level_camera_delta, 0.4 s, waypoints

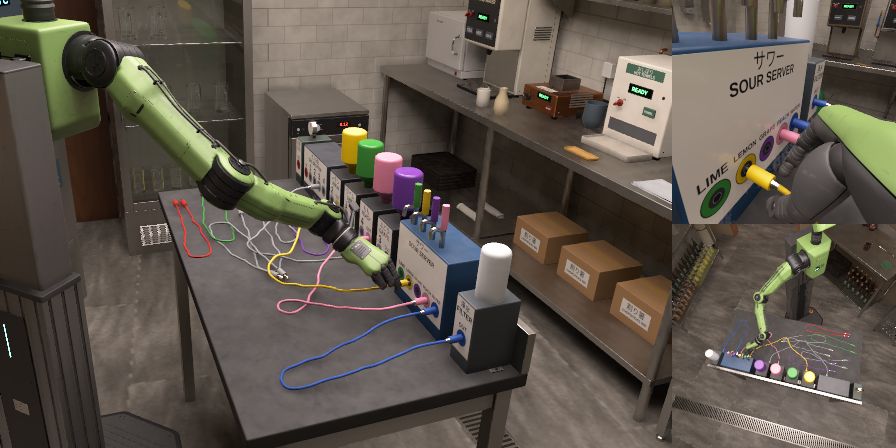R 158 770 1327, 51 85 16, 54 -17 -82, 12, tips 15 28 125, 15 66 125, 6 44 72, -10 40 65. Base. Camera 845, 2 42 91, 100 -4 0

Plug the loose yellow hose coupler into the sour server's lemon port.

R500500500500500500490t501507500i501495500m500500501r500500501 B500500500
